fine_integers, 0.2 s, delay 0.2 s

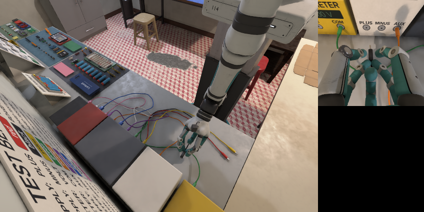R 507 153 54, 74 13 -66, -43 -67 -61, 23, tips 0 -29 147, 27 -9 146, 6 6 147, 12 -17 93, -7 -3 146. Base. Camera 733 250 669, -40 -45 -80, -72 70 -3
50747,15329,5384,-23310,9539,-9670,2279,0,-2864,14662,2695,-884,14644,574,594,14677,1239,-1730,9298,-720,-303,14640,0,0,0

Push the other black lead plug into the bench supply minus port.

55323,13414,4958,-22975,10846,-10150,2107,0,-2875,14665,2701,-889,14640,409,455,14568,1233,-1726,9321,-544,-183,14543,9,2,-3
